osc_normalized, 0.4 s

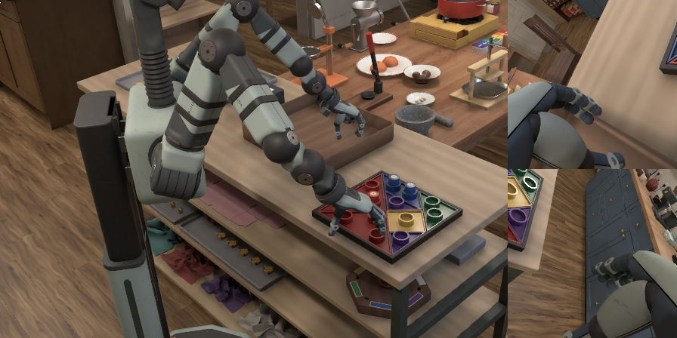R 433 -358 204, 0 0 -100, 100 0 0, 81, tips 13 -10 103, 18 89 104, 3 90 105, -11 90 102. L 557 213 102, -1 -2 -100, -99 -13 1, 45, tips 12 -10 104, 20 -68 105, 5 -68 105, -8 -34 55. Base. Camera 169 -1402 1039, 5 85 -53, 99 -12 -9

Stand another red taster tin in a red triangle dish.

[0.000, 0.002, 0.001, 0.000, 0.000, 0.000, -1.00, 0.000, 0.000, 0.000, 0.000, 0.000, 0.000, 0.000, 0.000, 0.000, 0.000, 0.000, 0.000, -0.268, 0.526, 0.024, 0.011, 0.002, 0.192, -0.12, 0.000, 0.000, 0.000, 0.000, 0.000, 0.000, 0.000, 0.000, 0.000, 0.000, 0.000, 0.000, 0.000, 0.000, 0.000]
